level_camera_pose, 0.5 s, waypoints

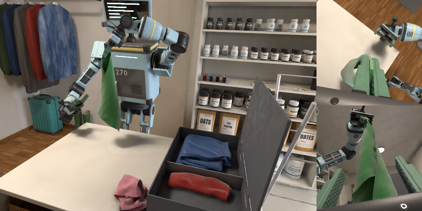R -453 412 1200, 65 -73 -23, -35 -1 -94, 81. L -283 141 1138, -57 82 -6, -14 -3 99, 3. Base. Camera 1467, 1 35 94, 100 -4 0
R387603550565427477465499406081 L429535535443582494486497599003 B500500500

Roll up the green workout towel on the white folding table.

L430535534425566507507497600001
